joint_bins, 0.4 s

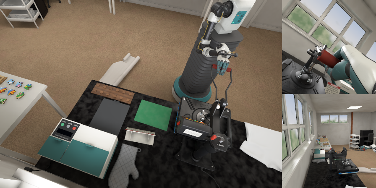R joints 10 9 116 -36 -50 36, 536 -355 368, 67 -36 -64, 56 -32 76, 0, tips 17 47 121, 20 55 127, 6 46 123, -11 44 119, -27 88 110. Torso joints 426. Base. Camera 1106 -1094 1124, -54 15 -83, 20 98 4

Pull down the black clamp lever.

128 128 128 128 128 128 0 128 128 128 128 128 128 128 128 128 128 128 128 128 128 128 128 128 128 128
